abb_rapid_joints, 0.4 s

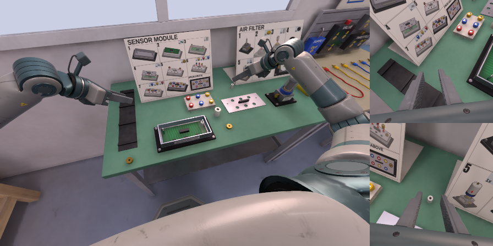R joints 30 63 -14 108 -114 76 8, 654 -478 936, 60 16 -78, 26 -96 1, 43. L joints 69 47 -61 127 -111 72 26, 590 99 988, 42 -51 -75, -77 -64 0, 34. Torso joints 655. Camera 126 -22 1371, 57 -17 -80, -28 -96 0
T_ROB_R: MoveAbsJ [29.9,63.3,-13.6,107.9,-113.9,75.6,8.3], vmax, fine, tool0;
T_ROB_R: g_MoveTo 42.7;
T_ROB_L: MoveAbsJ [69.4,46.8,-60.7,127.0,-110.7,72.0,25.8], vmax, fine, tool0;
T_ROB_L: g_MoveTo 33.8;
Set_torso [654.7];

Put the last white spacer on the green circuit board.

T_ROB_R: MoveAbsJ [30.4,61.2,-15.2,106.1,-116.2,74.8,8.0], vmax, fine, tool0;
T_ROB_R: g_MoveTo 38.1;
